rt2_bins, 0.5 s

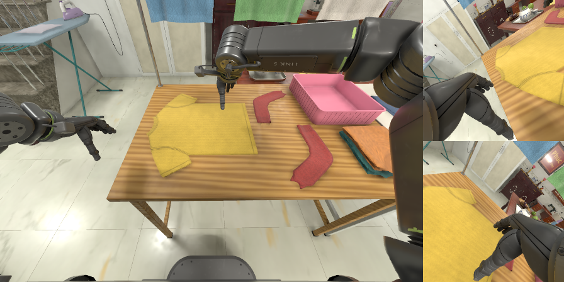R 589 -34 956, 0 0 -100, 100 0 0, 81, tips 13 -10 103, 18 89 104, 3 90 105, -11 90 102, -24 88 86. L 418 304 919, 0 -19 -98, -100 -4 1, 81, tips 13 10 103, 18 -89 104, 3 -90 105, -11 -90 102, -24 -88 86. Base. Head 0 48. Camera 132 2 1249, 67 0 -75, 0 -100 0

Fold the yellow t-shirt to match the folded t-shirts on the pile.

0 128 128 128 128 128 128 0 128 128 128 128 128 128 128 128 128 128 128 128 128 128 128 134 70 118 121 127 105 0 128 128 128 128 128 128 128 128 128 128 128 128 128 128 128 128 128 128 128 128
